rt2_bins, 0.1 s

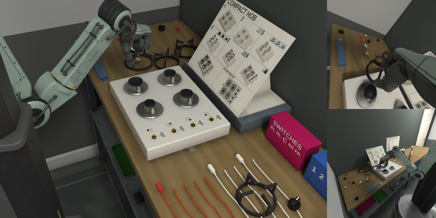R 360 -371 970, 9 -5 -100, 86 -49 10, 17, tips 21 32 148, 21 81 149, 8 54 76, -13 51 67. Base. Camera -621 -313 1559, 76 -12 -64, -15 -99 1

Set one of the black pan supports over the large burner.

0 115 132 124 128 128 127 250 128 128 128 128 128 128 128 128 128 128 128 128 128 128 128
